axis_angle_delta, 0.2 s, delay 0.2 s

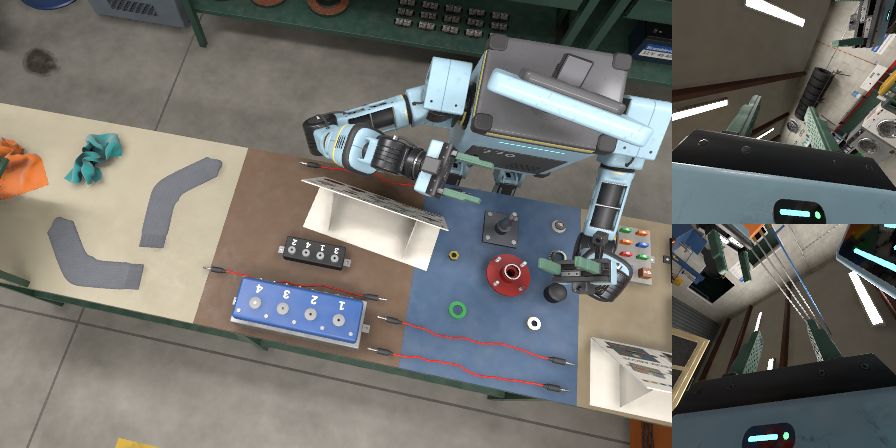R 397 -171 578, 29 90 32, -91 16 37, 62. L 512 15 523, 14 -76 64, -5 -65 -76, 62. Base. Camera 853 -363 1410, -35 -8 -93, -21 98 -1

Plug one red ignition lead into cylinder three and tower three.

right position: 3.2 0.2 0.1; rotation: 0.59 0.76 -0.26 12.4
left position: 6.9 1.6 -1.1; rotation: -0.67 0.69 0.27 17.6
base: 0.0 0.0 0.0
